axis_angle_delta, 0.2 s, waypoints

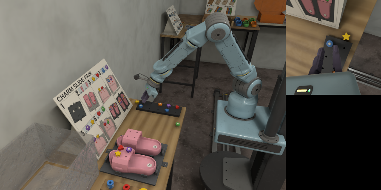R 577 172 59, 46 25 -85, 47 -88 -1, 24. Base. Camera 272 1150 673, 26 -82 -50, -95 -30 0

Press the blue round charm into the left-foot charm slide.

position: 0.5 0.3 -1.3; rotation: 0.00 0.00 -1.00 0.5; gripper: 2.7
base: 0.0 0.0 0.0
